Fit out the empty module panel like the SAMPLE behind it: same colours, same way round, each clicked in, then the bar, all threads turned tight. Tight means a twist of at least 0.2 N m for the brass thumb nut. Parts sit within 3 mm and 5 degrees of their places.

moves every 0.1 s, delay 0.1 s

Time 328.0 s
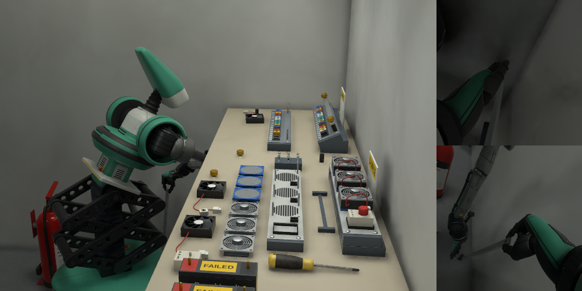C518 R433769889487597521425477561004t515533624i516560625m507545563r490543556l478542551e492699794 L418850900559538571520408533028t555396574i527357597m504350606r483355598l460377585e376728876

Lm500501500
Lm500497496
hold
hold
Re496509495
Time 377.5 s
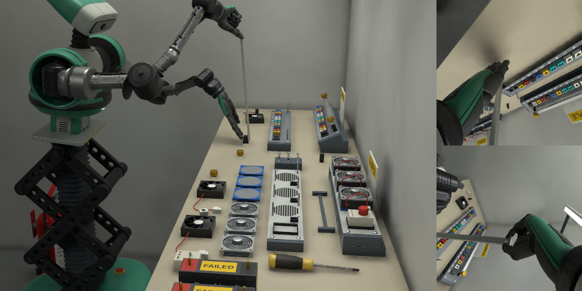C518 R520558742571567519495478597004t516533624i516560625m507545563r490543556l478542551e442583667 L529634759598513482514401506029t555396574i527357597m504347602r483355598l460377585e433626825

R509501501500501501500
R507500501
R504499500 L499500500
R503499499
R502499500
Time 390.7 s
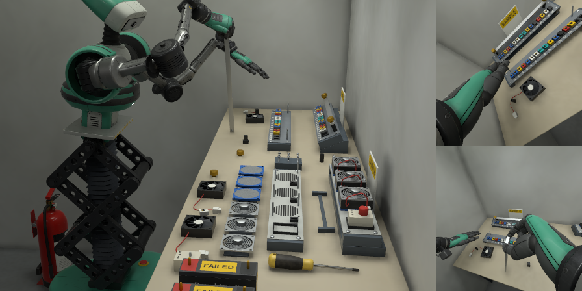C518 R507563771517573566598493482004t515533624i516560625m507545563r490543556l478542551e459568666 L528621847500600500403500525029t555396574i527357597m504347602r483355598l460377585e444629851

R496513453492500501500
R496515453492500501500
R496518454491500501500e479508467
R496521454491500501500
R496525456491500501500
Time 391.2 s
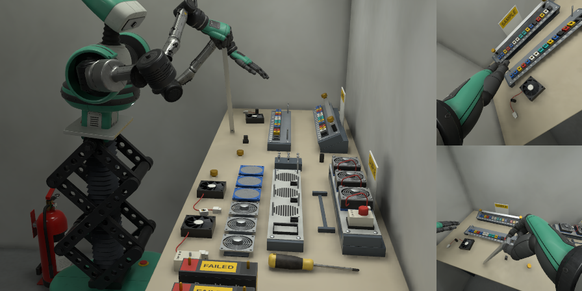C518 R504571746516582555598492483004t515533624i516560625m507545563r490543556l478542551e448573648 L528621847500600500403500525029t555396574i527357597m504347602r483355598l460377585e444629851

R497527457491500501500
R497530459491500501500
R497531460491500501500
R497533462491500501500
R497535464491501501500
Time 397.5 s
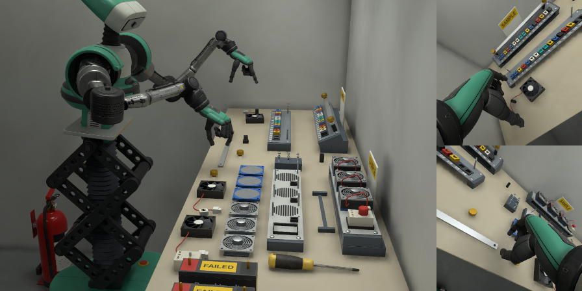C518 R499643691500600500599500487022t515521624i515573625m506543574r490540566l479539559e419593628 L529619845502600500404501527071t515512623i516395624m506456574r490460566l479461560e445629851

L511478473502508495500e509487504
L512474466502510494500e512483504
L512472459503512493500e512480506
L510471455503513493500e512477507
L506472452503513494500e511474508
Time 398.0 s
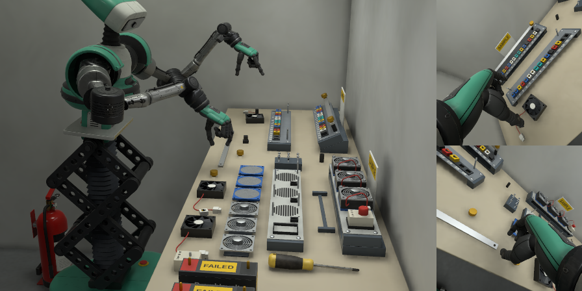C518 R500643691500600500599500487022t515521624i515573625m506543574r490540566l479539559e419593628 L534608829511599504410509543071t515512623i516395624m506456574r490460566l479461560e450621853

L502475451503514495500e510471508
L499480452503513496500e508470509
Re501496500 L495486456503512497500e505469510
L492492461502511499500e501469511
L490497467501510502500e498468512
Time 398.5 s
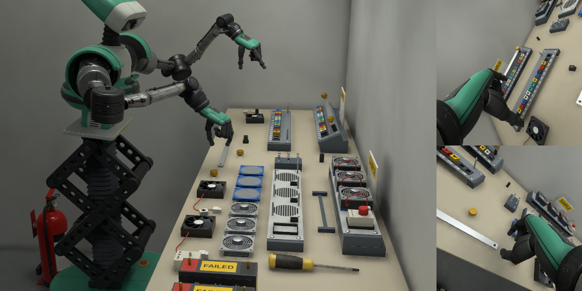C518 R500643691500600500599500487022t515521624i515573625m506543574r490540566l479539559e419592628 L533597803519598507424510564071t515512623i516395624m506456574r490460566l479461560e455603859

L488503474500507503500e496471511
L487508481500505505500e493475511
L487509487499503506500e491476511
L488510493498501506500e489478511
L489512497497500506500e490482509
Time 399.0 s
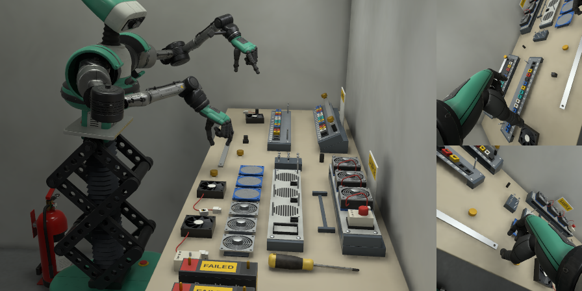C518 R500643691500600500599500487022t515521624i515573625m506543574r490540566l479539559e419592628 L527601794511599506429504570071t515512623i516395624m506456574r490460566l479461560e452589864

L490511500496499506500e488485509
L491510501496498506500e490488507
L493507502497498505500e491490506
L494507502498499504500e494494504
L496503501498499503500e497496502
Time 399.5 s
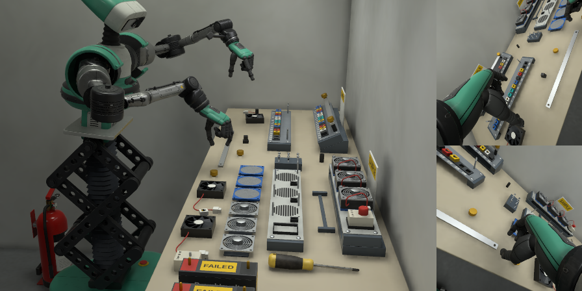C518 R499643691500600500599500487022t515521624i515573625m506543574r490540566l479539559e419592628 L522606794502600501427501568071t515512623i516395624m506456574r490460566l479461560e447583868

L498502500e497498502
hold
hold
hold
hold
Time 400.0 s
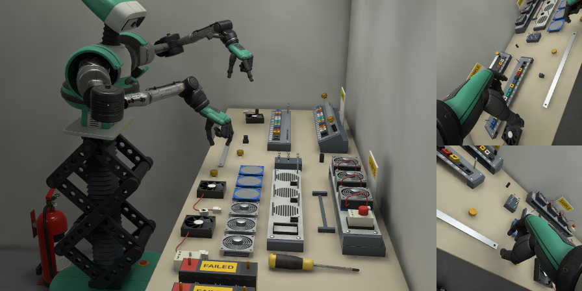C518 R499643691500600500599500487022t515521624i515573625m506543574r490540566l479539559e419592628 L521606794500600500426500567071t515512623i516395624m506456574r490460566l479461560e447583868

R500495495 L501505495503497498500t500491501i500503501
R499488489 L501512487506493495500t500485501i500509501
R498479481 L501523475512488492500t500484501i500511501
R497472474 L501532466517484489500t499487500i499512500
R497469470 L503539458521481488500t499486500i499513500
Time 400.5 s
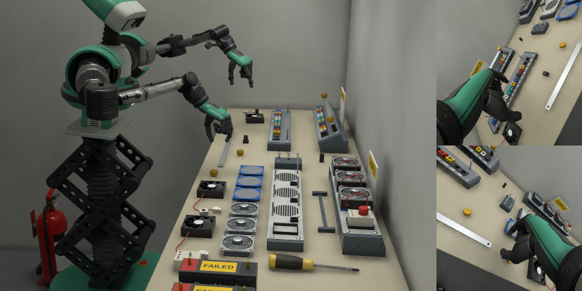C518 R499635684500600500599500487022t515521624i515573625m506543574r490540566l479539559e413589626 L522615786509598517416498555048t515495624i515407625m506456574r490460566l479461560e454584863

R497470471 L505543453524479487500t500486500i500513500
R498476477 L506545451526477488500t500486500i500513500e558507422
R499484485 L506546451527477490500i500512500e551509406
R499492493 L505543455526479493500t500499500i500503500
L504538461524482495500t501491498i501511498m500500498r500500498l500500498
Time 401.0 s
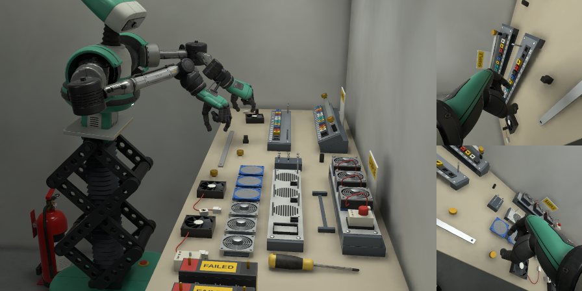C518 R498624673500600500599500487022t515521624i515573625m506543574r490540566l479539559e405586624 L525638764511578562402499519023t515479624i515425625m506457574r490460566l479461560e478589823

R500499500 L503528471518486497500t500499500i500504500m501500500r500500501l500501500
L501518481512491499500t500496499i500506499r499500500l500500499
L500509492506496500500t501487497i502514497m500500498r500500498l500500498
L500503498t500499500i500502500m499500501r500500501l500499500
Lt501491499i501508499m500500499r500500499l500500499
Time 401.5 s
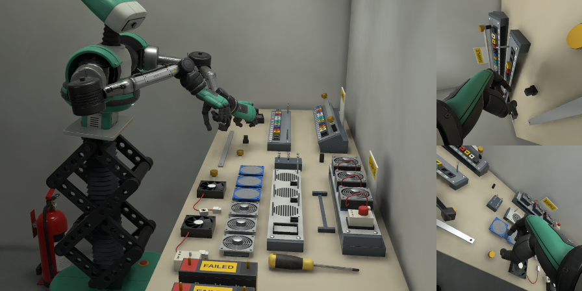C518 R498624673500600500599500487022t515521624i515573625m506543574r490540566l479539559e405586624 L525646756503564577400499504006t516468622i517438623m506457572r490460564l479461558e479594801

Lt499509502i498491502m500500502r500500502l500500502
L500500500
L500503500
L500507501500501500500
L499513500500502500500
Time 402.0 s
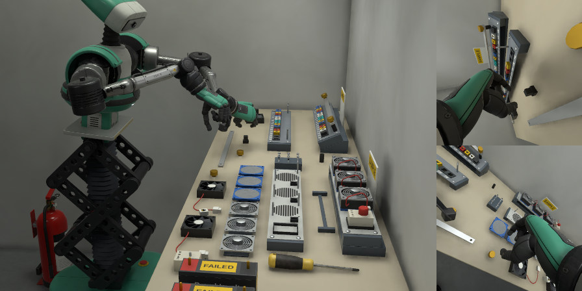C518 R498624673500600500599500487022t515521624i515573625m506543574r490540566l479539559e405586624 L525647756503564577400499505018t515477624i515429625m506457574r490460566l478461560e479595801

L500516500500502499500
L500517500
L500516500500501500500
L499513500
L500511500
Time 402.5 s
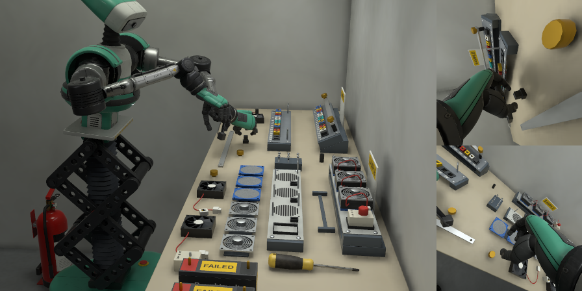C518 R498624673500600500599500487022t515521624i515573625m506543574r490540566l479539559e405586624 L525655756505564577400500507019t515477624i515429625m506457574r490460566l478461560e479599800

L500508500
L500505500e500499499
hold
L500500500
hold
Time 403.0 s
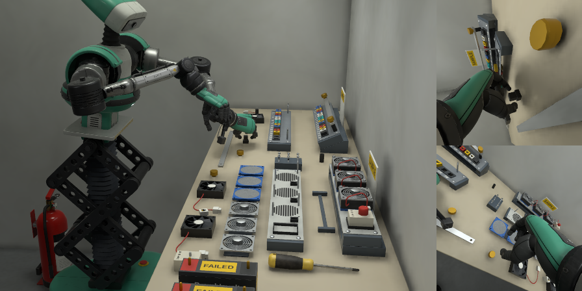C518 R498624673500600500599500487022t515521624i515573625m506543574r490540566l479539559e405586624 L525658756505564577400500507019t515477624i515429625m506457574r490460566l478461560e479599800

hold
Lt500495500i500504500
hold
Lt500495500i500504500
Lt500496500i500504500
Lt500497500i500504500
Lt500497500i500505500
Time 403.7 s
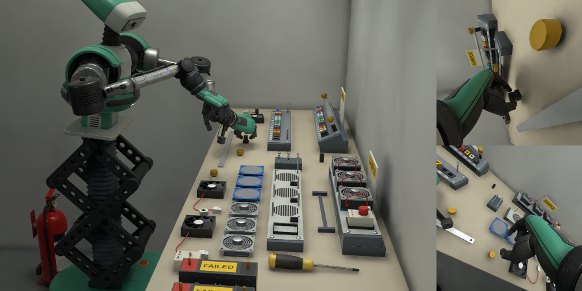C518 R498624673500600500599500487022t515521624i515573625m506543574r490540566l479539559e405586624 L525658756505564576400500507009t515470624i515435625m506457574r490460566l478461560e479599800

Lt500497500i500505500
Lt500497500i500505500
Lt500496500i501505500
Lt501496499i501505499
Lt502486495i503514494m500500497r500500497l501500498
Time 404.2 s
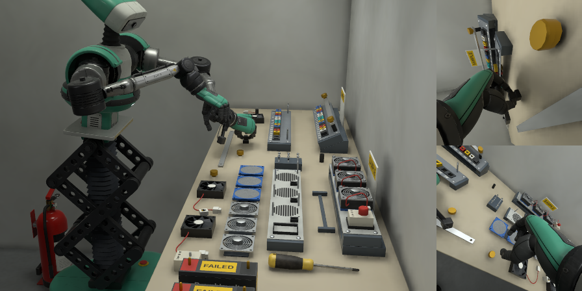C518 R498624673500600500599500487022t515521624i515573625m506543574r490540566l479539559e405586624 L525658756505564576400500507005t515468625i516440626m506457574r490460566l478461560e479599800

Lt503476490i504524489
L500498500t503473489i505525488m500500497r500500497l501500497
L500494500i503525488m500500497r500500497l501500497
L499489501497500500500m500500497r500500497
L500484502492500500500m500500497r500500497l500500498
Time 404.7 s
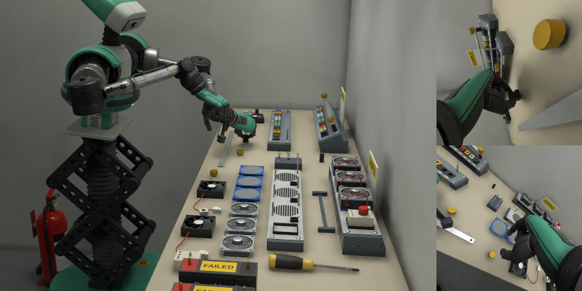C518 R498624673500600500599500487022t515521624i515573625m506543574r490540566l479539559e405586624 L525656756505565576400500507002t515467624i516441625m506456570r490460562l479461556e479598801

L500484503485500501500m500500497r500500497l500500498
L500488504477500501500
L500492506471500501500m500500497r500499497l500499498
L501496507467500502500e491503552
L501497507466500502500t504474489m500500497l500499498
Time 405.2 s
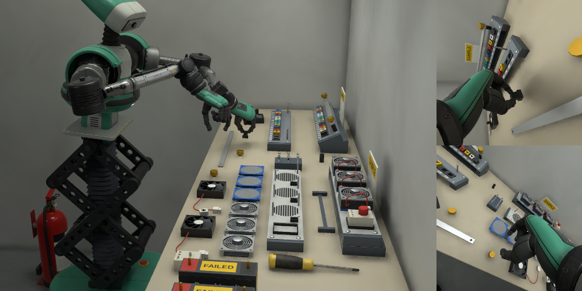C518 R498624673500600500599500487022t515521624i515573625m506543574r490540566l479539559e405586624 L525652756503591541400500507002t515467624i516441625m507456565r490459558l479460553e478598821

L500498506466500502500
L500499506466500502500t505474489m500499498r499499499l500499499
L500500507466500502500
L501500507466500502500e469509545
L501501507465500502500i504525489r500498499e468508540
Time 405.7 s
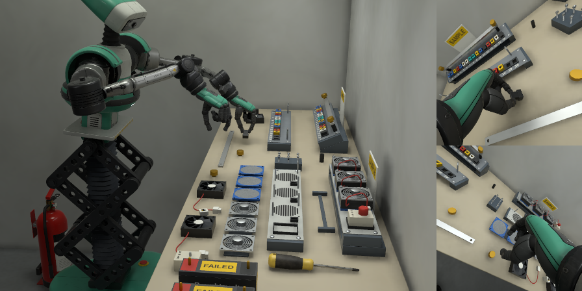C518 R498624673500600500599500487022t515521624i515573625m506543574r490540566l479539559e405586624 L525651757498598481400500507003t515466624i516441625m507455563r490458557l478459551e465603847

L500503506467500501500e468508534
L500507505470500501500
L501511504476500501500
L500518503484500501500
L500518502491500500500
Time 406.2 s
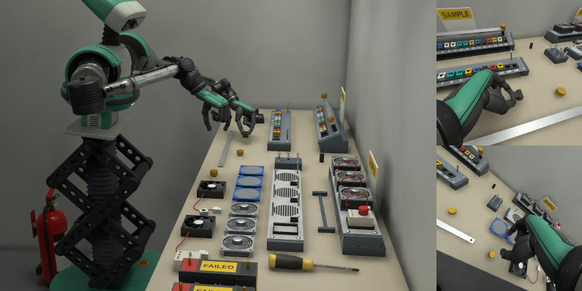C518 R498624673500600500599500487022t515521624i515573625m506543574r490540566l479539559e405586624 L525655758496579438400500507003t515466624i517441625m507455563r490457556l478459551e453608859

L500515501496500500500
L500509500
hold
hold
L500500500
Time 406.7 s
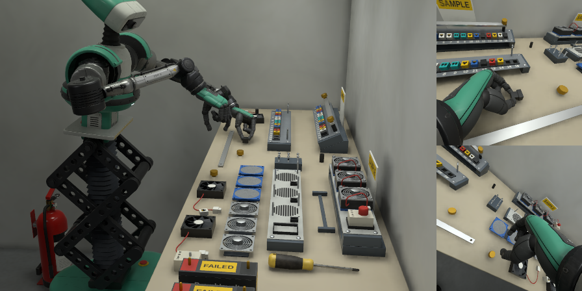C518 R498624673500600500599500487022t515521624i515573625m506543574r490540566l479539559e405586624 L525659758496576436400500507003t515466624i517441625m507455563r490457556l478459551e452610859

hold
L500501500
L500502500
L500503500
L500504500
L500505500
L500505500
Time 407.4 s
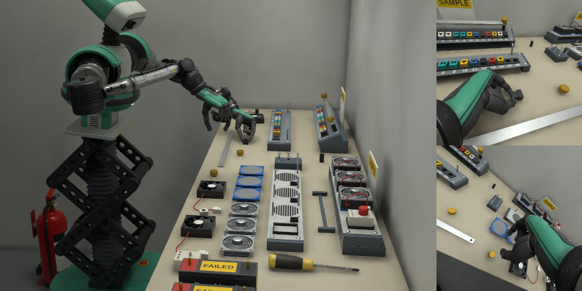C518 R498624673500600500599500487022t515521624i515573625m506543574r490540566l479539559e405586624 L525661758496577436400500507003t515466624i517441625m507455563r490457556l478459551e452611858

L500505500
L500499500
hold
hold
hold
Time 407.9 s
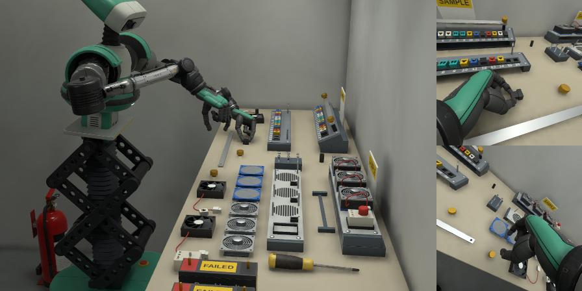C518 R498624673500600500599500487022t515521624i515573625m506543574r490540566l479539559e405586624 L526661758496576436400500507003t516466624i517441625m507455563r490457556l478459551e452611858

L499500500
hold
Lt502487496i502513495
Lt500501500i500501500
Li500499500
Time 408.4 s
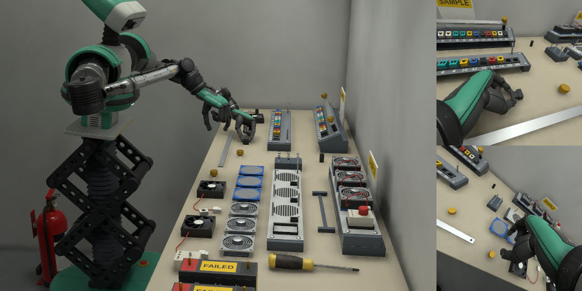C518 R498624673500600500599500487022t515521624i515573625m506543574r490540566l479539559e405586624 L525661758496576436400500507004t516467624i517440625m507455563r490457556l478459551e452611858

Lt500501500i499498500
Lt500501500i500498500
Lt500502500i500498500
Lt500509500i500491500m500501504r500502503l500501502
Lt499513500i499490500m500501506r500503504l501502505
